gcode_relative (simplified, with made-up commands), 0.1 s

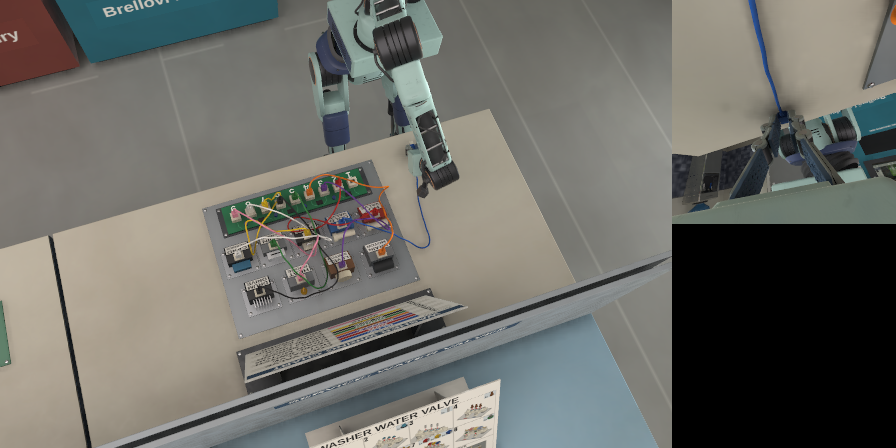R 335 4 24, -64 13 -76, -20 -98 0, 15. Base. Camera 1027 -538 1550, -34 15 -93, 34 94 3

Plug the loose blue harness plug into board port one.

G91 G1 X0.9 Y-0.7 Z4.1 A0.0 B0.0 C0.0 S0.0
